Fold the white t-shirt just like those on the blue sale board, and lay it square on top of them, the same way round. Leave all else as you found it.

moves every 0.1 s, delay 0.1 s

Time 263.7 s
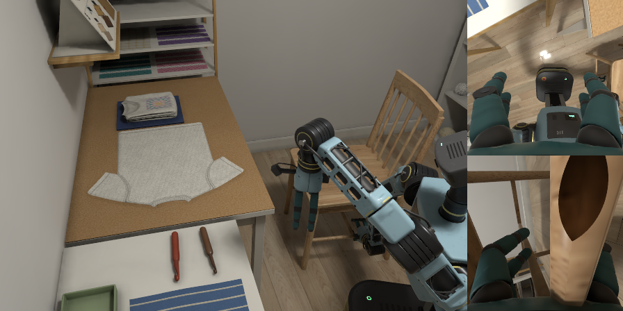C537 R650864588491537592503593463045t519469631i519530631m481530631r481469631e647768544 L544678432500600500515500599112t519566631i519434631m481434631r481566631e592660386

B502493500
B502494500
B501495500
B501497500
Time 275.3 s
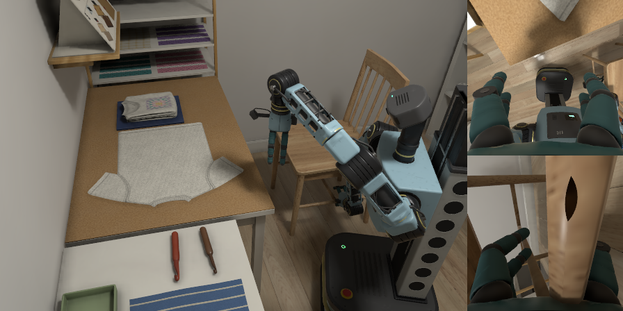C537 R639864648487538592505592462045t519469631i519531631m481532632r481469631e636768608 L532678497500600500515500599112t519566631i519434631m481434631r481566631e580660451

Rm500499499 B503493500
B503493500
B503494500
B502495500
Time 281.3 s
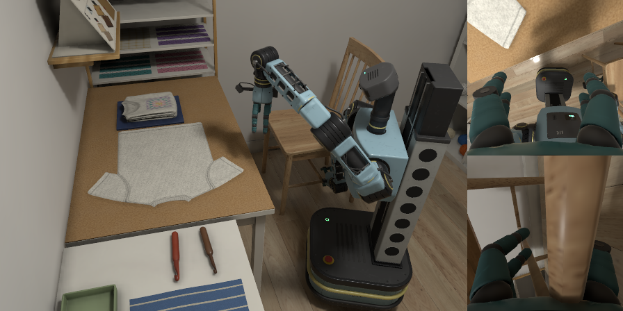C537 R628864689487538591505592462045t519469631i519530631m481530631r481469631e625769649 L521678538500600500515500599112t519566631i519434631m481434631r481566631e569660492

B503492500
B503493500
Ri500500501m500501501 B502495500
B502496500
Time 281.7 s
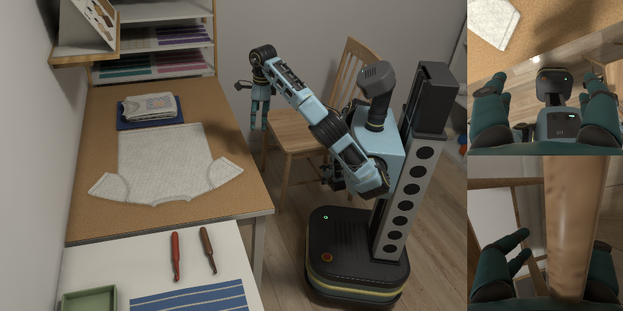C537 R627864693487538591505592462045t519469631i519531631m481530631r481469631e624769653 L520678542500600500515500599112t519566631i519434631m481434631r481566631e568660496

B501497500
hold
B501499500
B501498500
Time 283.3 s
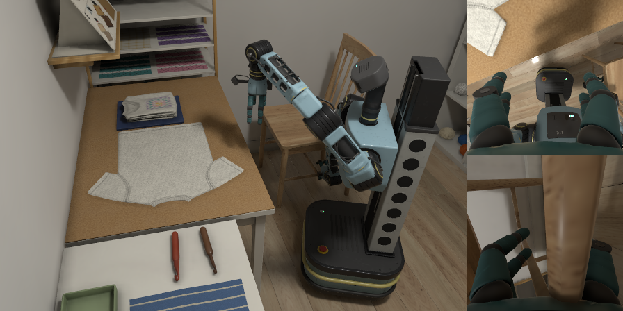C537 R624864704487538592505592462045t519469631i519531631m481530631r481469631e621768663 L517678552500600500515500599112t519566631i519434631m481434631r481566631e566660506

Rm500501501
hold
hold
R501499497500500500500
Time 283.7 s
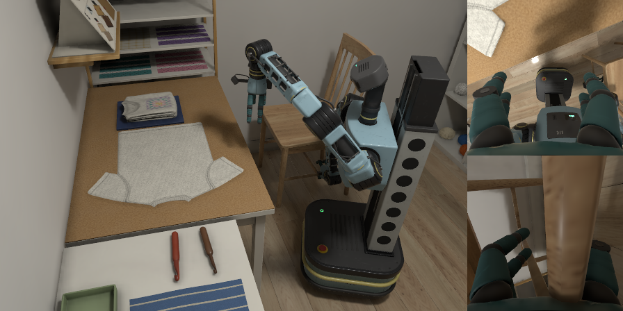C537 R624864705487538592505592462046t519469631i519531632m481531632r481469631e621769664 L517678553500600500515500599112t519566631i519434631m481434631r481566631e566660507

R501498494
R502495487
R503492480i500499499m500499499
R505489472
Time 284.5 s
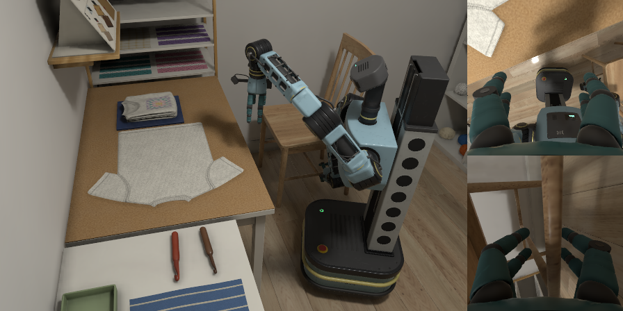C537 R626860693487539591505592462044t519469631i519530631m481530631r481469631e621767666 L517678553500600500515500599112t519566631i519434631m481434631r481566631e566660507

R506485461
R506485461
R506485461e497505493
R506485461
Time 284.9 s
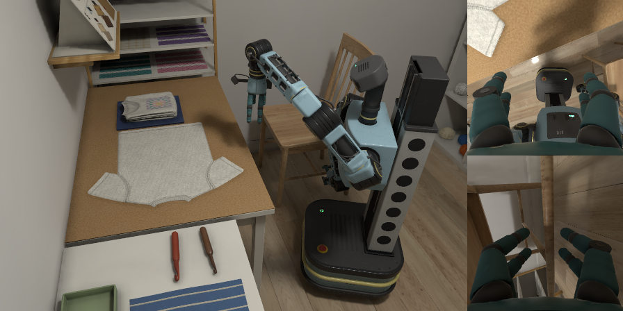C537 R628855681487539591505592462045t519469631i519531631m481530631r481469631e621768665 L517678553500600500515500599112t519566631i519434631m481434631r481566631e566660507

R506485462
R506487465
R505489469
R504491477
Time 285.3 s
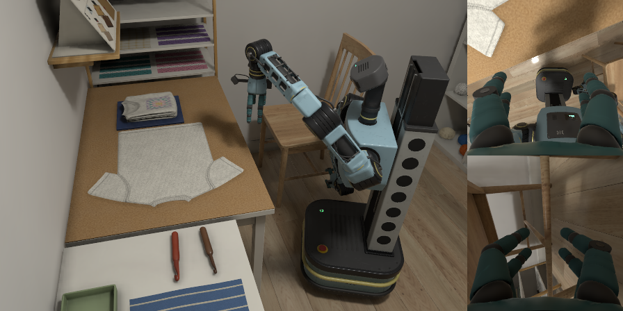C537 R630851669487539591505592462045t519469631i519531631m481530631r481469631e620769663 L517678553500600500515500599112t519566631i519434631m481434631r481566631e566660507

R503494484
R502496491
hold
R500499498
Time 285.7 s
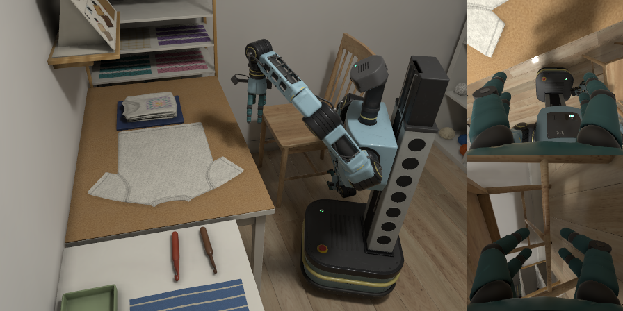C537 R631849664487538591505592462045t519469631i519531631m481530631r481469631e621771661 L517678553500600500515500599112t519566631i519434631m481434631r481566631e566660507

hold
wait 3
R500498500
R500497500e499497500 Le500497498
R500495500e499495499 L501500499
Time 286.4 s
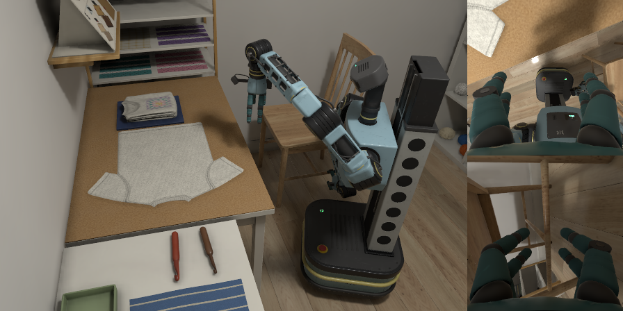C537 R631849664487538591505592462045t519469631i519531631m481530631r481469631e621771661 L517678553500600500515500599112t519566631i519434631m481434631r481566631e566660507

R501493500e499493499
R501491500e499491499 Le499492493
R500489500e499489500 Le499490492
R500487499e500488500 Le499489491
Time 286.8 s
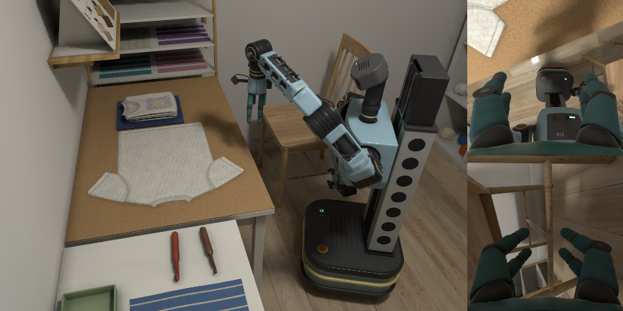C537 R631847664487538592505592462045t519469631i519531631m481530631r481469631e620769661 L517678553500600500515500599112t519566631i519434631m481434631r481566631e566658506

R500486499e500486500 L501500500e499487490
R500484500e500484500 Le498486490
R500482500e500482500 Le498484489
R500480500e500480500 Le498483489
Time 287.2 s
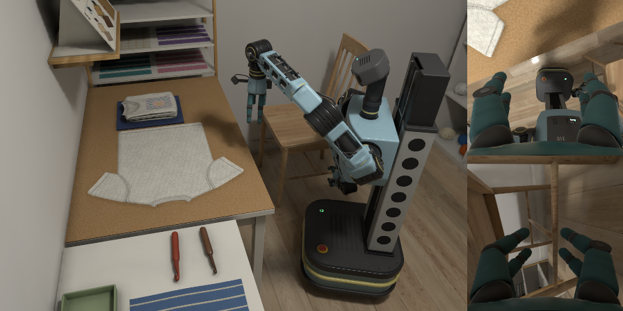C537 R631842664487538591505592462045t519469631i519531631m481530631r481469631e620765661 L517678553500600500515500599112t519566631i519434631m481434631r481566631e565654503

R501479500e500479500 Le498482488
R501477500e500477500 Le497481488
R501476500e500476500 Le497480488
R500474500e500475500 Le497479488
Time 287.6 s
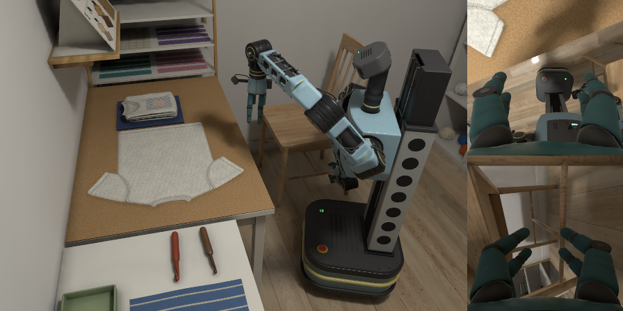C537 R631836664487538591505592462045t519469631i519531631m481530631r481469631e620758661 L517678553500600500515500599112t519566631i519434631m481434631r481566631e565649499

R500473500e500474500 L501500499e497478489
R500472500e500473500 Le496478489
R500471500e500472500 Le496478490
R500470499e500471500 Le496478491
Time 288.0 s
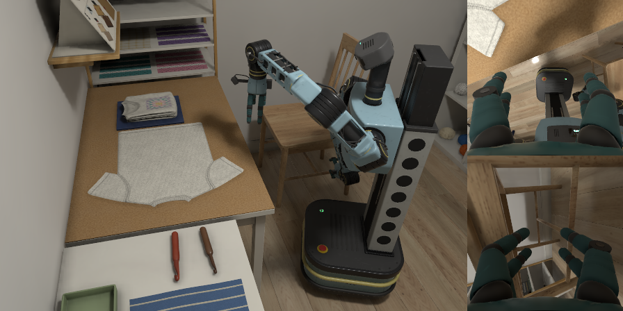C537 R631827664487538592505592462045t519469631i519531631m481530631r481469631e620750661 L517678553500600500515500599112t519566631i519434631m481434631r481566631e564642496

R500469499e500471501 Le496478492
R500469500e500471502 Le496478492
R500468500e500470502 Le495478493
R501468500e500470502 Le495478493
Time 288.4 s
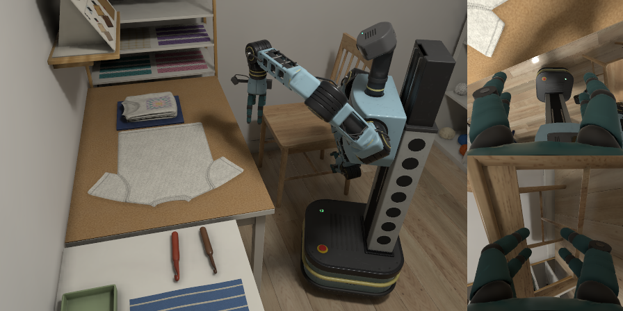C537 R631818664487538591505592462045t519469631i519531631m481530631r481469631e620741661 L517678553500600500515500599112t519566631i519434631m481434631r481566631e563635493

R501468500e500470501 Le495478494
R501470500e500471500 Le495478495
R500470500e499471500 Le495478495
R500471500e500471500 Le495478496
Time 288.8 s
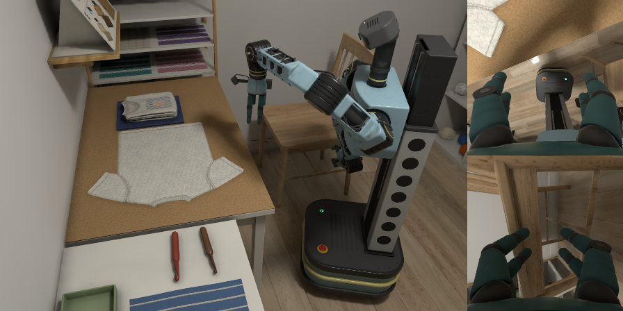C537 R631808664487538591505592462045t519469631i519531631m481530631r481469631e620732662 L517678553500600500515500599112t519566631i519434631m481434631r481566631e561628491

R500471500e500471499 Le495478497
R501471500e500471500 Le495478497
R501471499e500472499 Le495478497
R500472499e500472499 Le494479498
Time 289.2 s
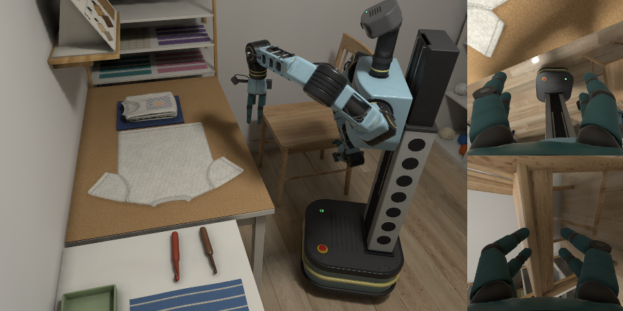C537 R631799664487538591505592462045t519469631i519531631m481530631r481469631e620723662 L517678553500600500515500599112t519566631i519434631m481434631r481566631e560621490

R500471499e500471500 Le494479498
R500471500e500471500 Le494479499
R501471500e500471500 Le494479499
R501471500e500471500 Le494479500
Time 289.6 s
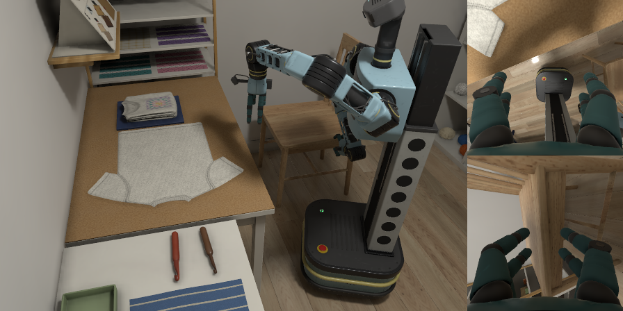C537 R631790664487538591505592462045t519469631i519531631m481530631r481469631e620714662 L517678553500600500515500599112t519566631i519434631m481434631r481566631e558615489

R500472500e500471499 Le494479500
R500472500e500472499 Le494479501
R500474500e500472498 Le494479501
R501475500e500473497 Le494479502
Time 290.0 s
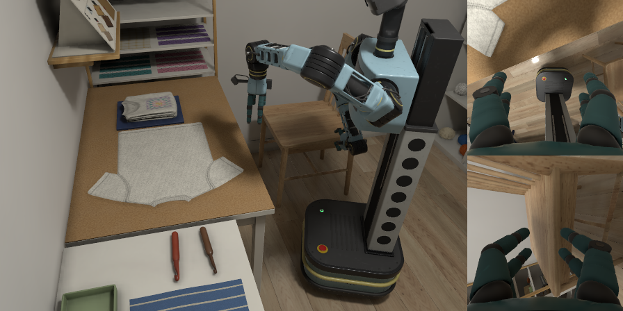C537 R631781664487538592505592462045t519469631i519531631m481530631r481469631e620705662 L517678553500600500515500599112t519566631i519434631m481434631r481566631e556608489

R501476500e500474497 Le493480502
R501478499e500476498 L501499499e494482502
R500479499e500479499 Le495485502
R500481499e500481500 Le495487502
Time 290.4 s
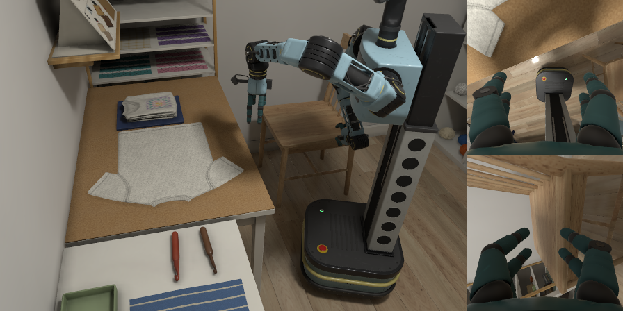C537 R631774664487538592505592462045t519469631i519531631m481530631r481469631e620697661 L517678553500600500515500599112t519566631i519434631m481434631r481566631e554602490

R500483500e499483500 Le496489502
R500484500e499484500 L501498500e496490502
R501486500e499486500 Le497491502
R501488500e500488500
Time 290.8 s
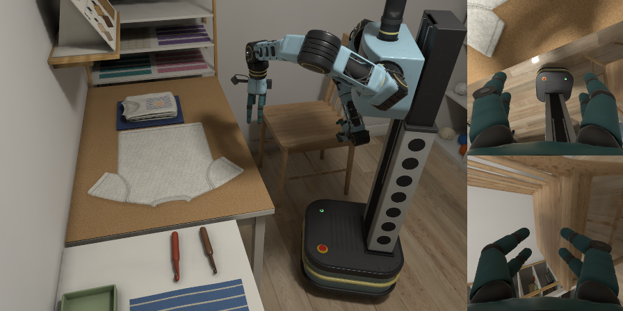C537 R631768664487538592505592462045t519469631i519531631m481530631r481469631e620690661 L517678553500600500515500599112t519566631i519434631m481434631r481566631e553597490

R501490500e500491500
R501492499e500492500
R500494499
hold
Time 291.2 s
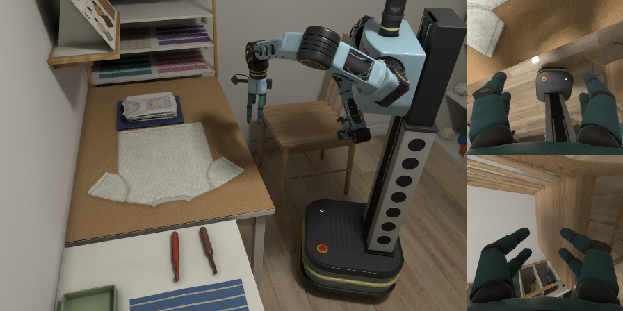C537 R631766664487538591505592462045t519469631i519531631m481530631r481469631e620688661 L517678553500600500515500599112t519566631i519434631m481434631r481566631e552596491

hold
hold
R501499500
hold
R501499500
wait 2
L500499499
L497500500501501502500
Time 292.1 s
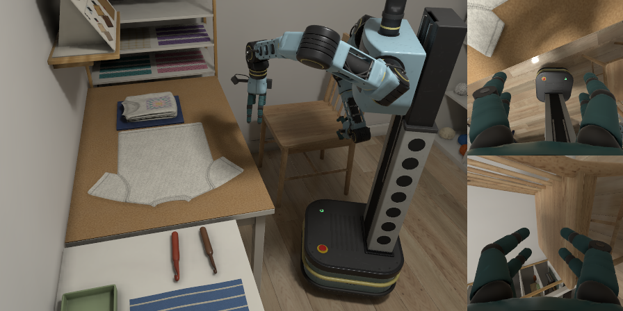C537 R631765664487538592505592462045t519469631i519531631m481530631r481469631e620687661 L517678553500600500515500599112t519566631i519434631m481434631r481566631e552595491

L493502503502502505500
L486505506504505510500
L480506510507507514500e497507495
L474506515510510519500e496511492
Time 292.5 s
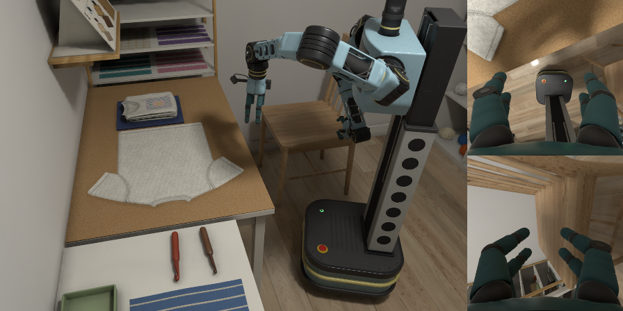C537 R631765664487538592505592462045t519469631i519531631m481530631r481469631e620687661 L515679554496600501517499599112t519566631i519434631m481434631r481566631e552595491

L469504521513514523500e495514490
L467500528516518526500e495515489
L469496536518522529500e495517488
L474489544522527532500e496518486
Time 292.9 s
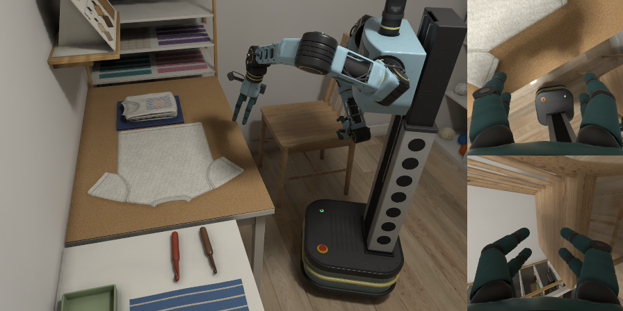C537 R631765664487538592505592462045t519469631i519531631m481530631r481469631e620687661 L505680560476596514531493595112t519566631i519434631m481434631r481566631e550599488

L484482552524532533500e496521485
L498475557527538534500e497522483
L516469559528543533500e497525482
L537466557528549533500e498527481
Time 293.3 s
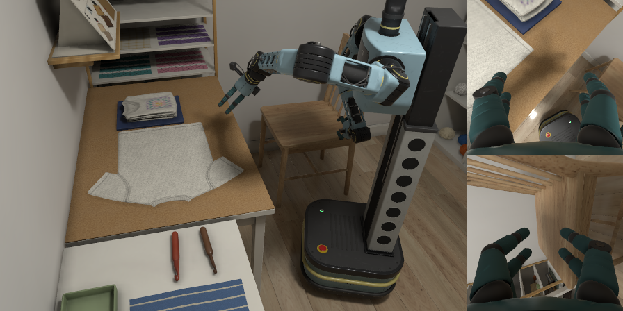C537 R631765664487538591505592462045t519469631i519531631m481530631r481469631e620687661 L498676575456577546561489578112t519566631i519434631m481434631r481566631e549605485

L560467550527554532500e499528481
L581472539524559530500
L600481523519564528500
L612493505514566528500e504529478
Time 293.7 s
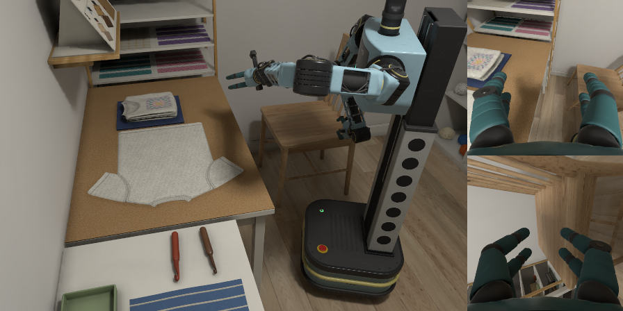C537 R631765664487538592505592462045t519469631i519531631m481530631r481469631e620687661 L512665593470545584594501533112t519566631i519434631m481434631r481566631e549612479

L617506486509568529500e505529479
L617517469505571536500e505526482
L609527455502574546500e503519490
L594535445501576555500e502513493
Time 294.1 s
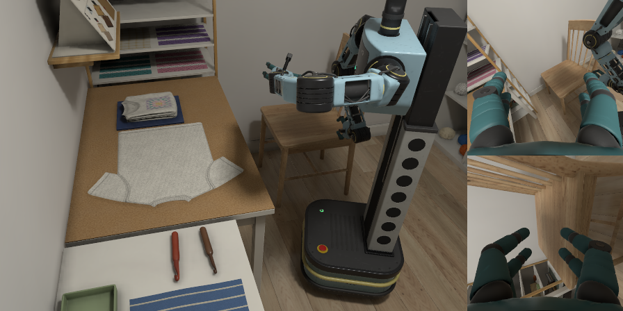C537 R631765664487538591505592462045t519469631i519531631m481530631r481469631e620687661 L548664594522533592589532467112t519566631i519434631m481434631r481566631e550620473

L572542437500575559500e500509499
L545547433498572559500e500506498
L519547433495567556500e499504499
L497543437493560553500e499503502
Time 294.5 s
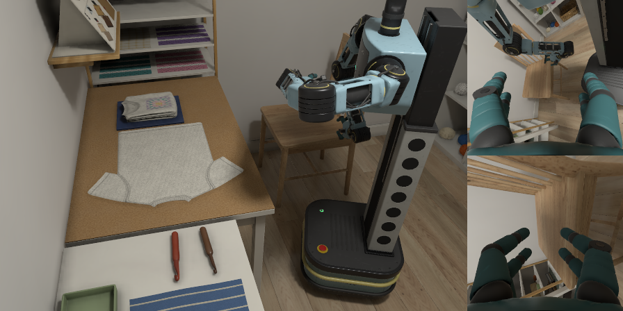C537 R631765664487538592505592462045t519469631i519531631m481530631r481469631e620687661 L574676576556558558511565425112t519566631i519434631m481434631r481566631e551623470

L480535444491553550500e499502502
L469527452489546546500e499502500
L463518460489538542500e500503501
L461510468489531537500e499502503
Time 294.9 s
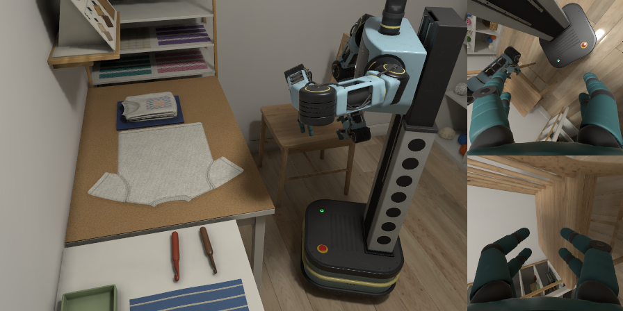C537 R631765664487538592505592462045t519469631i519531631m481530631r481469631e620687660 L572689556540589522436544437112t519566631i519434631m481434631r481566631e552625469

L464504476490525531500e499501501
L470500482491519524500e498500502
L478499488493513518500e498501502
L485497492496508512500
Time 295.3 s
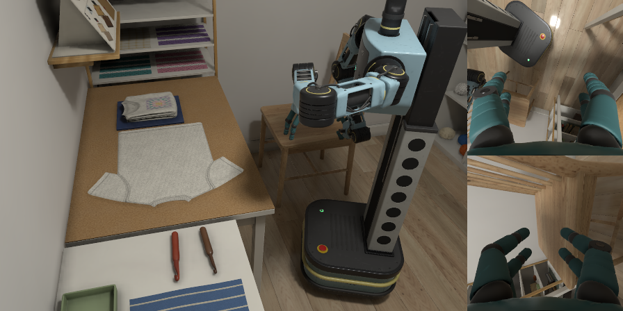C537 R631765664487538592505592462045t519469631i519531631m481530631r481469631e620687661 L560693547510599504410511458112t519566631i519434631m481434631r481566631e552626469

hold
hold
hold
hold
